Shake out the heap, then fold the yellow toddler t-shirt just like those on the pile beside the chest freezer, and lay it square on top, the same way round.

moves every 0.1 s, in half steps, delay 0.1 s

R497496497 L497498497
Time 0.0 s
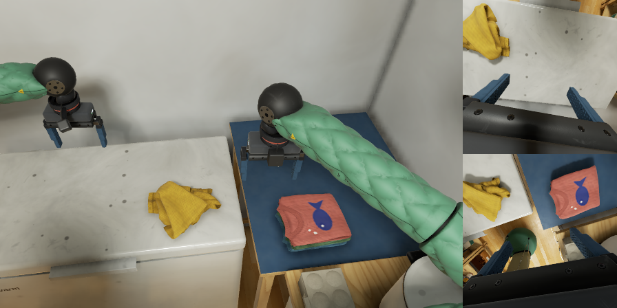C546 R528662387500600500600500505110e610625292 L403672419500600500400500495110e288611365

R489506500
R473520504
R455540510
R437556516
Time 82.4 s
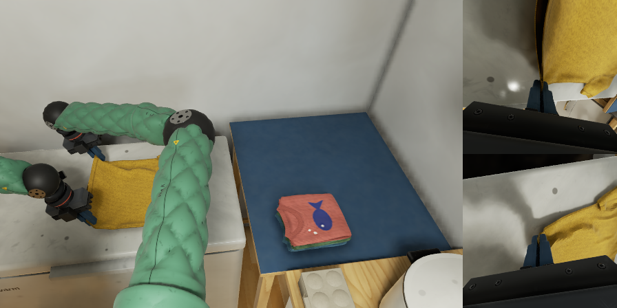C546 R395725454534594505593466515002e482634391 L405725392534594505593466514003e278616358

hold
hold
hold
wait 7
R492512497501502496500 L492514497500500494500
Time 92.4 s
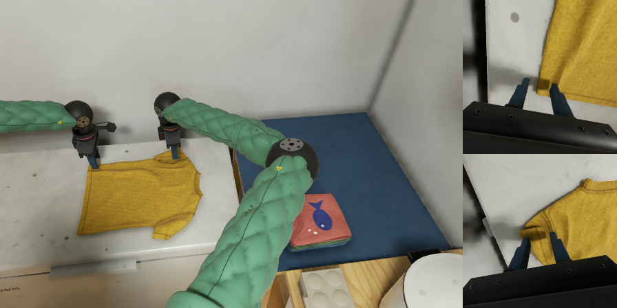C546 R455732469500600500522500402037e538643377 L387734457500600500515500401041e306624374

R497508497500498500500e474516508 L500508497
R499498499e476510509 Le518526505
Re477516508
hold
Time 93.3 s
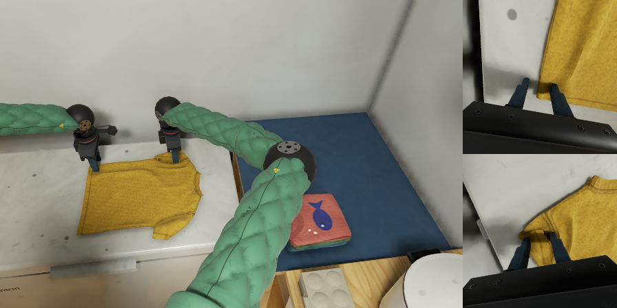C546 R455734468500600500522500403037e537643377 L387735457500600500515500401041e306624375

R499496499500502500490 L500502489
R500496497500500500490 L499502490501500501482
R500498497500500500490 L497502491
R499498499500500500490 L499502490501500499493
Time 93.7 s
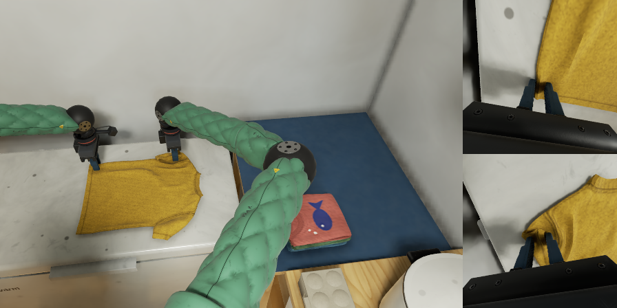C546 R455734468500600500522500402024e537643377 L387735455500600500516500401019e306624375

L500502489
R499496499500500500494 L499502490500500500496
R499496499 L499502490
L500502492
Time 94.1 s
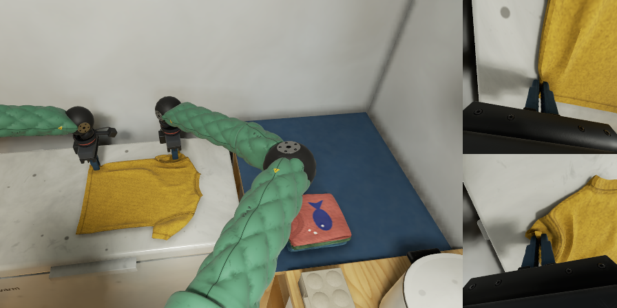C546 R455734469500600500522500402006e537643377 L388735454500600500516500401006e305623374

hold
hold
R499498499500500500495 L499502496500500500495
hold
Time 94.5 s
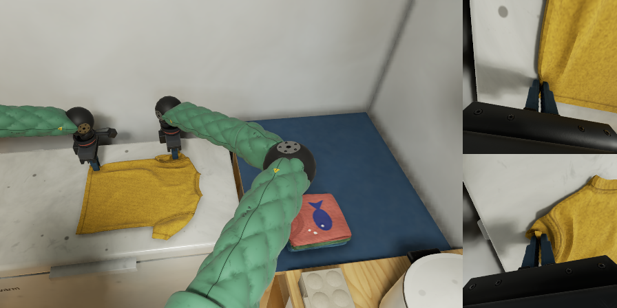C546 R455734469500600500522500402004e537643377 L388735453500600500516500401003e305623374

L497502494
hold
hold
hold
R494478506
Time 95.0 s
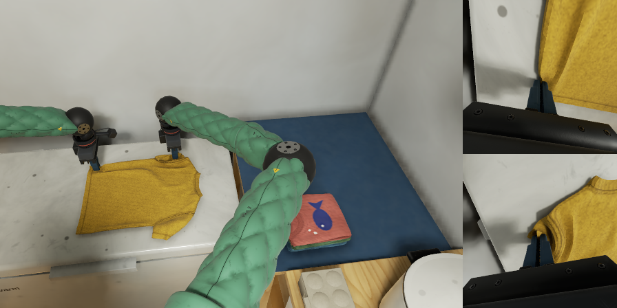C546 R455734469500600500522500402003e537643377 L388735453500600500516500401002e305623374

R490460513500498497500
R486450517
R484454515
R487470510
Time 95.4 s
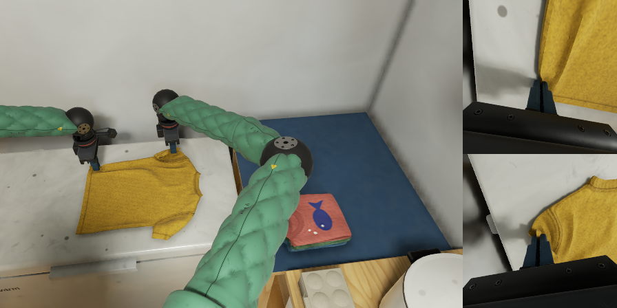C546 R453727472501600500523500403003e534640379 L388735453500600500516500401002e305623374

R494488503
hold
hold
R500496497
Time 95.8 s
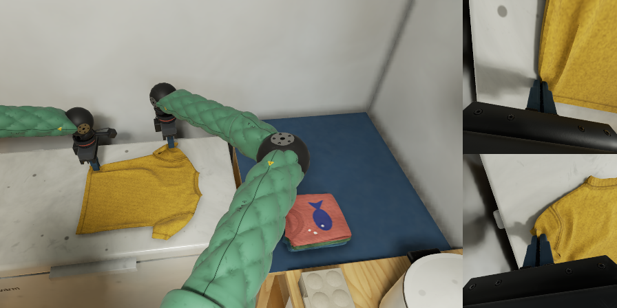C546 R452725473501600500523500403003e533639379 L388735453500600500516500401002e305623374

hold
R493488501 L499500496
R479472509501502501500 L499494496
R474458502503504503500 L497488494501500501500
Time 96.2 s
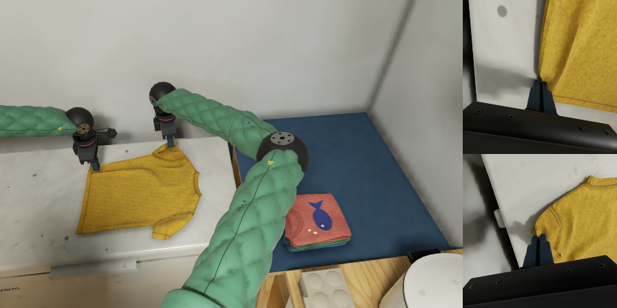C546 R450722474500600500522500403003e532638380 L388735453500600500516500401002e304623374

R482448481507506502500 L499480493507500502500
R495448460510508502500 L500474489510500502500
R501454443513510502500 L500470486513500502500
R507466435513512502500 L502474482516500502500
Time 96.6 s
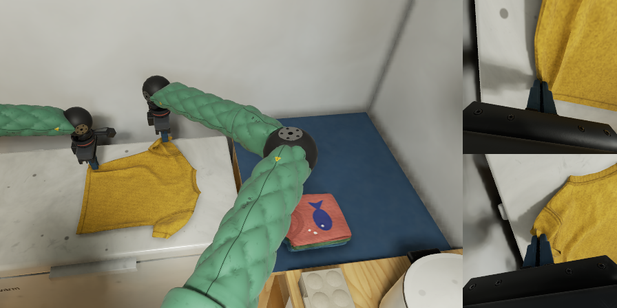C546 R448712467499600508516508402003e540633376 L388731451499600507516507401002e302618373

R508480434516512502500 L503480477516500502500
R507494432518512502500e543496475 L502484476517500503500
R508504431520512500500 L502490473520500503500
R505502445517510500500 L502492479518500502500
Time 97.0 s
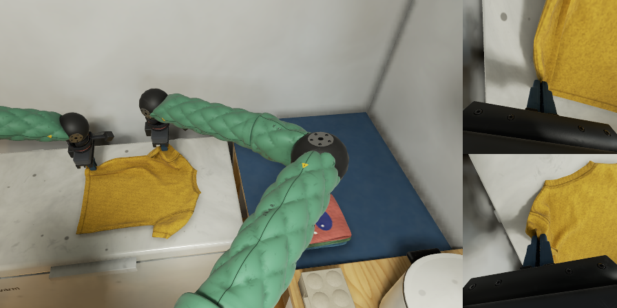C546 R450711453499598521507521403003e553630369 L389728446497598520515520403002e299613371

R502500470 L500494489
hold
hold
hold
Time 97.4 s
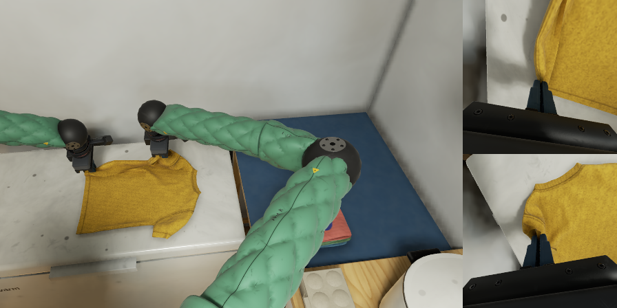C546 R451711449500597524505524403003e555631368 L389727445496597524515524404002e298612370

hold
hold
R503506469510506499500 L500492483511500503500
R507522441520512498500 L502492473521502505500
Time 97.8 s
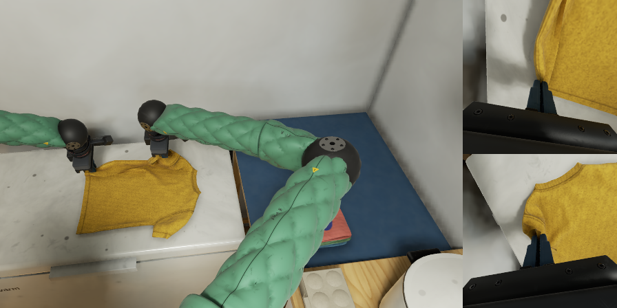C546 R452712447501596527504527404003e557631367 L389727444496596526515527405002e298611370

R507532432524514496500 L503496472524502505500e504494501
R507536441523514498500 L502502476523500503500
R505542448523514498500 L502508479523500503500
R505544456521514496500 L500512480523500503500
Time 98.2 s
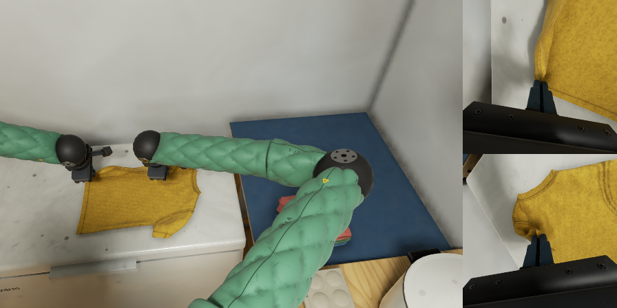C546 R454720434506590543494543410003e562636362 L390728439493590543513544411002e297610369

R502542465520510495500 L499512484521500502500
R501538472520510495500 L500512486518500502500
R500534477518508496500e490530504 L500510489517500503500
R502526484514504497500e489520505 L499508490516500502500
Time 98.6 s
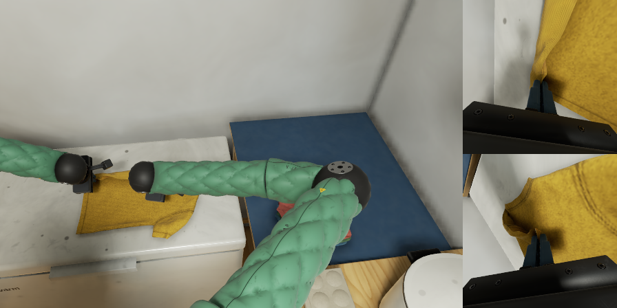C546 R454729428512583555490556418003e562643362 L390731436491583555512556418002e297614370

R500514489e490518504 L499506493
Re493510504
hold
hold
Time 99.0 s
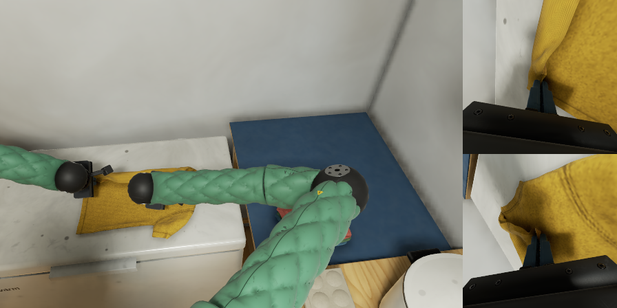C546 R454731427512581557489558419003e562645361 L390732436491581558512559420002e296615370

hold
hold
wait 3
R499500499503500500500 L500498489e511504506
L500498480e510504504
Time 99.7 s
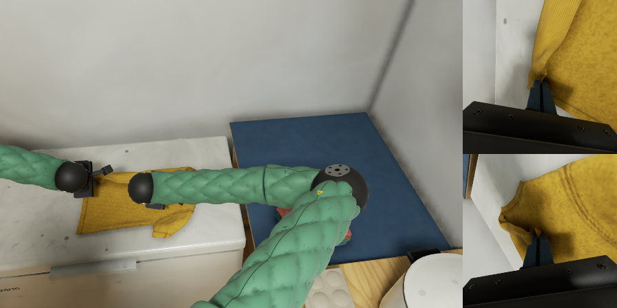C546 R454731427512581557490558420003e562645361 L390732436491581558512559420002e296615370

L502498484501498499500
hold
R499496499 L499496499500500500500
hold
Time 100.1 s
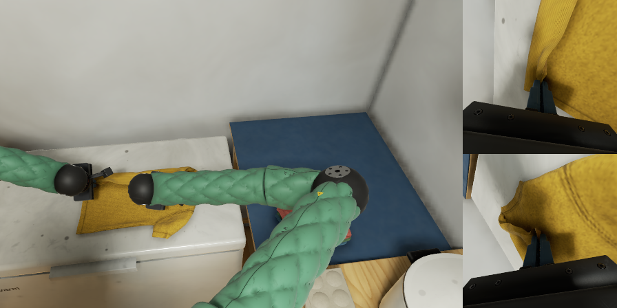C546 R455732427512581558490559420003e562645361 L391732433491581558513559420002e296615370

hold
hold
R499494496499500499516 L499496496500500500517
R497490494499500499519 L497494494500500500520
R497490494 L497492494
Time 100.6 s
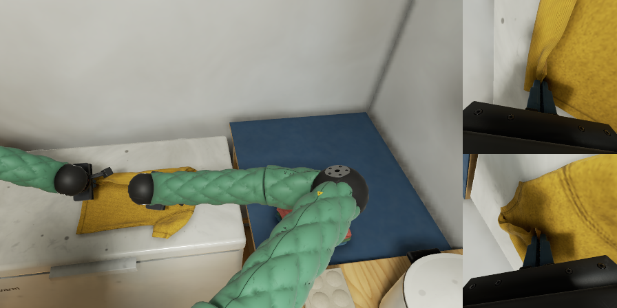C546 R455731426513581557490558419003e562645361 L391731433491581558513559420019e296615370

R499490493 L500490494
R500488489 L500488489
R500484483500500500521 L500484483
R502474476 L502476476
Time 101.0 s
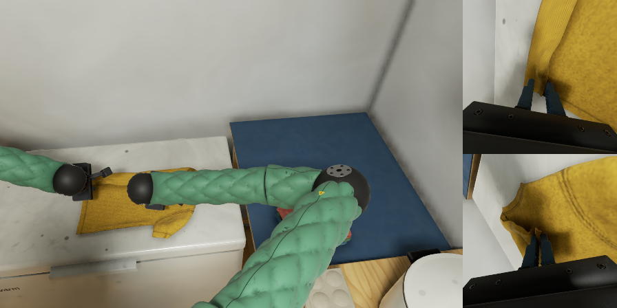C546 R455729424513581557490558419025e563644361 L391729431491581558512559420022e296614369

R502464470500500500506 L502466470500500500508
R504454460e510480493 L504452460e496476496
R504448458e511476492 L502446459e497470494
R501462472 L502464470
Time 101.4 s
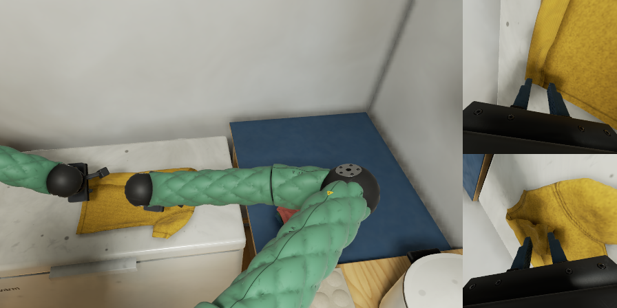C546 R456720417512581557490558419031e567639358 L392720424491581558512559420030e293607367

R499488490 L500490489
hold
hold
hold
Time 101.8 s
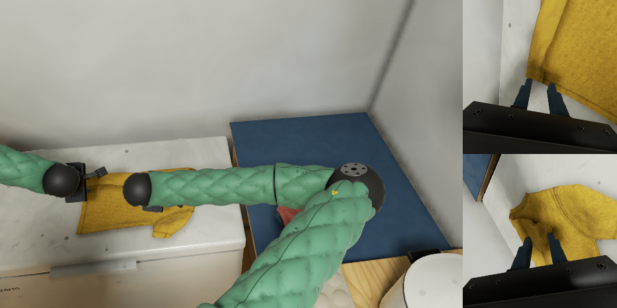C546 R456719416513581557490558419031e567639358 L392719423491581558512559420030e293607367

hold
hold
hold
R500490492494496500519 L499492487494500500514
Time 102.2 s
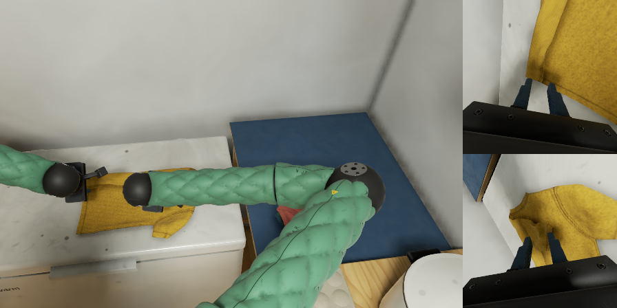C546 R456719416513581557490558419031e567639358 L392719422491581558512559420030e293607367

R502482484486492500500 L503486475486500497500
R503470475477490502500 L506478461476500495500
R503464469472486502500 L509474449470500495500
R503460466467484504500 L511468445468500495500e500474494
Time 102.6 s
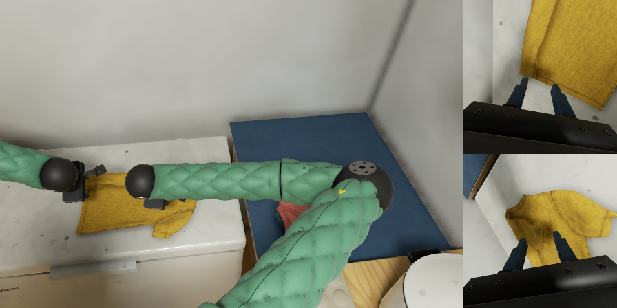C546 R457715412509588547494548412050e570636356 L394716417493588547513548413044e292604366

R503460466466484502500 L510468446468500495500e500476494
R505460468466486502500 L511470448468500495500e499486496
R503460466466486502500 L510470446468500495500e500492497
R503460466466486502500 L510470446468500495500
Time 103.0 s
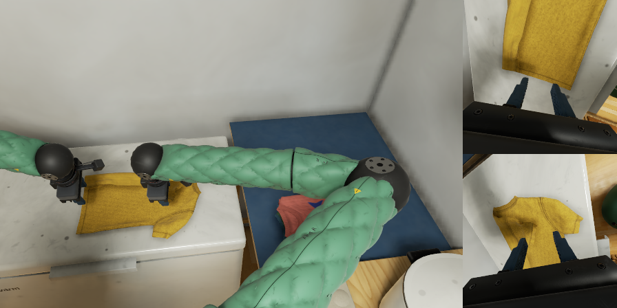C546 R458707405503597524505524403050e574629353 L397710405496597525515525404044e290598364

R505458468469486502500 L511468445468500495500
R505466470474488502500e501484501 L509472455472500497500
R503476477482490501500 L505480468480500497500
R500484489490496501500 L500488483490500498500
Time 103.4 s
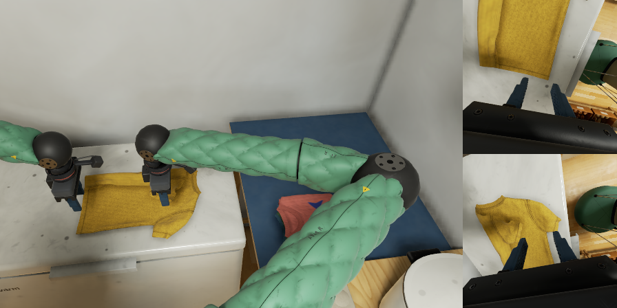C546 R460699398500600502515502401050e576623351 L399703394500600502515502401044e288596362

hold
R497498497499500499500 L499498499
hold
hold
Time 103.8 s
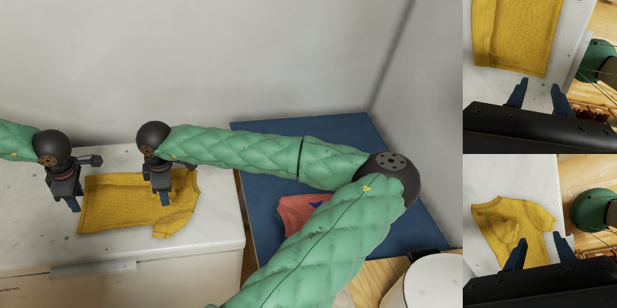C546 R460698398500600500516500401050e576623351 L399703394500600500515500401044e288596362

R489532477500510500492 L493526487500500500497
R480566456500518500500 L491556479
R478580451500518500500 L489568477e507546513
R481582457500516500500 L490566481e510542513
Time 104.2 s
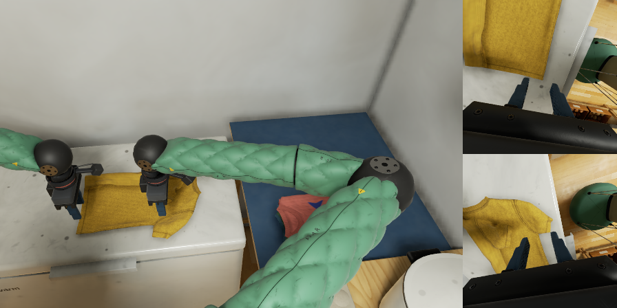C546 R457708392500600500507500400042e575627352 L398711391500600500515500401041e288600363

R485580467500514500500 L492566486e510546513
R489578474500510500500 L495566489e507546513
R495568486 L497558491e510542513
R497554494 L499550496e515536513
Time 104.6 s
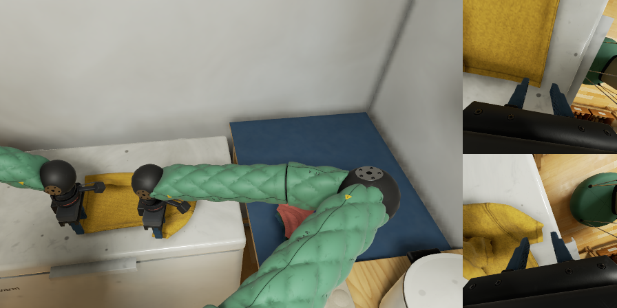C546 R455727386500600500498500400042e572638354 L397728389500600500515500401041e290610366

R497542497 L497542497500498500500
R499526499 L499528499
R499516499 L497518497
R499508499 L497510497
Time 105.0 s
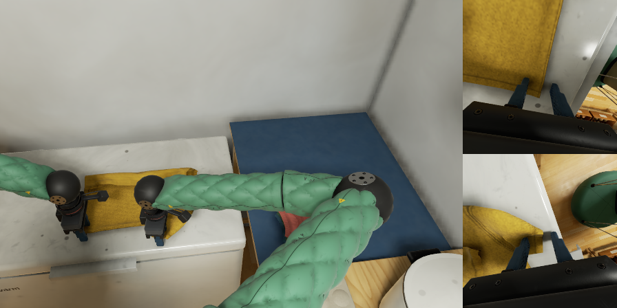C546 R455735386500600500498500400042e571642354 L397735389500600500516500401041e291615367

hold
hold
R499502499500500500500
hold
R499502499500500500494 L499502499499500499494
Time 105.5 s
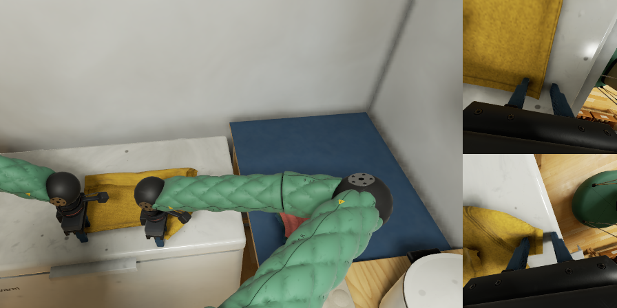C546 R455735386500600501498501400041e571642354 L397735389500600501516501401041e291615367

L497502500
R499502501497500500487 L497502503499502499490
R499502504 L496502504
R499502504499502501492 L497502506497500500494
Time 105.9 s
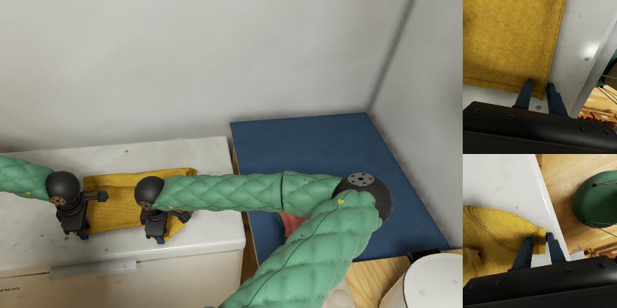C546 R455735387500600500498500400028e571642354 L397735389501600500515500401028e291615367

R499502504 L497502506
R499502504500500500493e490498510 L497502506500500500492
R498502507 L497502506
R500502506499500499495 L496502504500500500495
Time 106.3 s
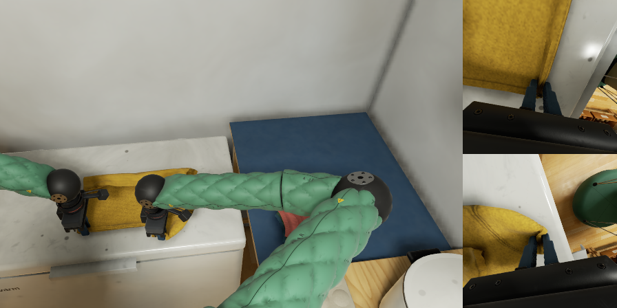C546 R455735389500600501498501400013e570641355 L397735391501600500515500401013e291615367

R499502504 L496502504
R499502504500500500495 L497502503500500500495
L497502503
R500502500
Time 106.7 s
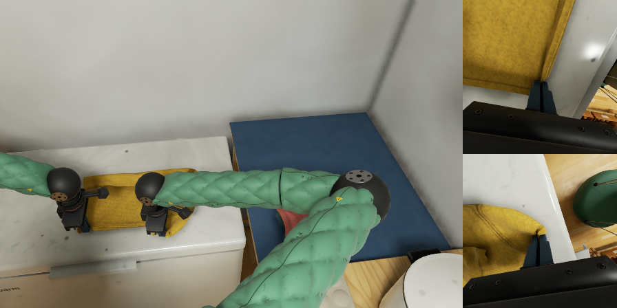C546 R455735390500600501498501400003e570641355 L397735392501600500515500401002e291615367

L499502501
hold
R499502499
hold
hold
